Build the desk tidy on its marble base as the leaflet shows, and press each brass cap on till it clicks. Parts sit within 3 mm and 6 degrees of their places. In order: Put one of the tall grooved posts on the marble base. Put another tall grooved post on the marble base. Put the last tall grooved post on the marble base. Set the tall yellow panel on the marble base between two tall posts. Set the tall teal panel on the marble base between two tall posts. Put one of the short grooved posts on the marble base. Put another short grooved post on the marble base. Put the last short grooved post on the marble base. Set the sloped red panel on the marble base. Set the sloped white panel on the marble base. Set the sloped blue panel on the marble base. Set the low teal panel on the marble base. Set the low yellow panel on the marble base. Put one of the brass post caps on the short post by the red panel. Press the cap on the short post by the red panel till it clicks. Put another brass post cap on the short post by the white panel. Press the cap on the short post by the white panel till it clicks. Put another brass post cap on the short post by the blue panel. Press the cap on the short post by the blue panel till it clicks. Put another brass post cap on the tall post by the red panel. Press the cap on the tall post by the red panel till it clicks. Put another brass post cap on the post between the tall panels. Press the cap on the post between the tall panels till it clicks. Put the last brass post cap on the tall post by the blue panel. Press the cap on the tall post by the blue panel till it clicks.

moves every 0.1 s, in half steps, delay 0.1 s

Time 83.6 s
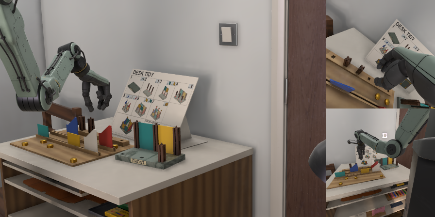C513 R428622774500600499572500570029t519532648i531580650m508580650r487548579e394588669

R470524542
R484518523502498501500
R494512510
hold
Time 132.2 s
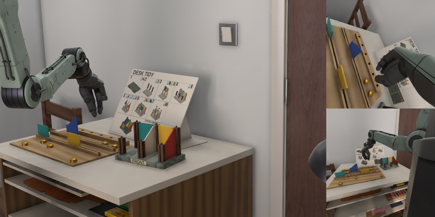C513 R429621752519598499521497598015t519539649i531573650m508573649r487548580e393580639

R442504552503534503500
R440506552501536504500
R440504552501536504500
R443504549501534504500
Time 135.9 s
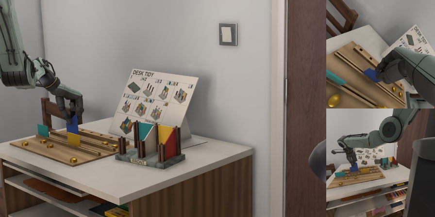C513 R403634775512599492570498572000t519547649i531565651m508565649r487549574e382568670

R515442485500486500500r500501497
R523442479500480500500
R531448470498474501500m500493497r500501497
R540454464498468501500
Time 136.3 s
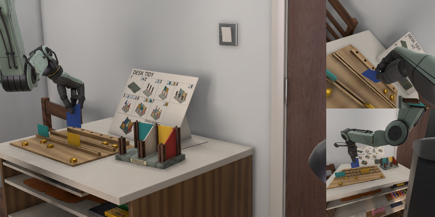C513 R407622771512599493561498579000t519547649i531564651m508566649r487549571e384572664

R543458461500464500500
R542458459500462500500r500501498
R542458459498462501500
R545460460498462501500
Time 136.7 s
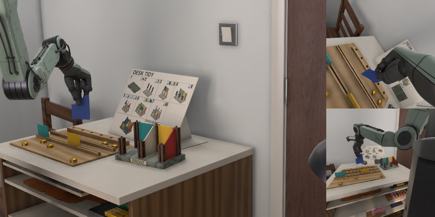C513 R416612763514599497536498593000t519547649i531564651m508566650r487550568e389576653

R545460460500462500500
R545460460500464500500
R544460458498464501500
R545460460498462501500
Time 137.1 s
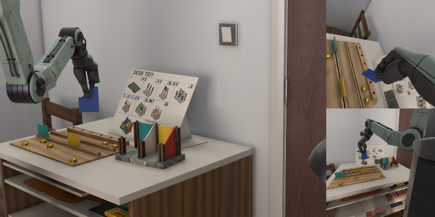C513 R426603754514599501509498600000t519547649i531564651m508566650r487551567e394578647

R543468461498464501500
R543480463498466501500
R547492460498466501500
R550500455500464500500
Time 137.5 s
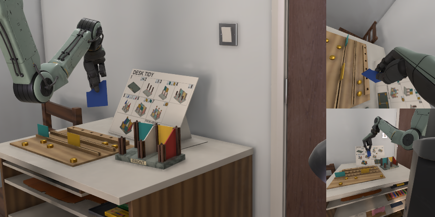C513 R435597745514599505481498598000t519547649i531564651m508566650r487551567e400578646

R551508452500462500500
R553514452498462501500
R553516454498464501500
R553518454498464499500
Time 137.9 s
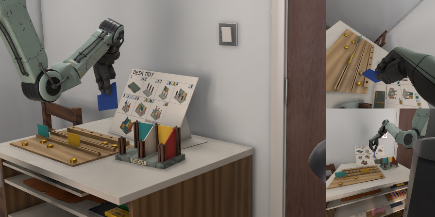C513 R446599735512599509454497589000t519547649i531564651m508566650r487551567e407577645

R553518454498464499500t503516495m499492496r500501500
R551516454498464501500
R548516455498466501500
R543514461500470500500
